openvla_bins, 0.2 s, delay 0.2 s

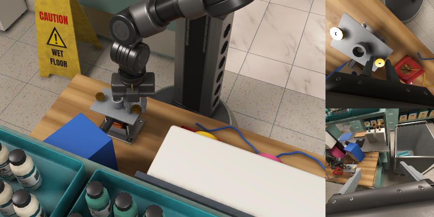R -448 -440 1034, -10 99 -3, -99 -10 10, 110. L -75 -2 1079, 1 62 78, 100 -2 0, 32. Camera 972, -1 -61 -79

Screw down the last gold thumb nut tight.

128 128 128 128 128 128 255 128 128 128 126 74 60 75
